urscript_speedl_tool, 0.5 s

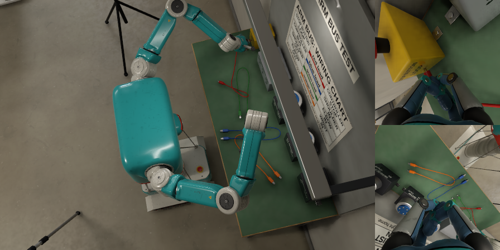R 97 1299 412, 0 100 0, -21 0 98, 20, tips 0 8 111, -17 0 76, 0 41 123, 12 0 97. L 122 1545 1017, 48 77 42, 34 28 -90, 8, tips 0 -7 112, -17 0 76, 0 -28 123, 12 0 98. Base. Camera 1577, -12 93 35, 99 12 0

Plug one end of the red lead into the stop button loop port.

speedl(in_tool([0.000, 0.000, 0.000, 0.00, 0.00, 0.00]), a=5) # right
rq_move(245) # right
set_thumb([0.000, 0.000, 0.000]) # right
set_index([0.000, 0.000, 0.000]) # right
set_middle([0.000, 0.000, 0.000]) # right
set_ring([0.000, 0.000, 0.000]) # right
speedl(in_tool([0.008, 0.001, 0.010, 0.00, 0.00, 0.00]), a=5) # left
rq_move(255) # left
set_thumb([0.000, 0.000, 0.000]) # left
set_index([0.000, 0.000, 0.000]) # left
set_middle([0.000, 0.000, 0.000]) # left
set_ring([0.000, 0.000, 0.000]) # left
set_base([0.000, 0.000, 0.000])
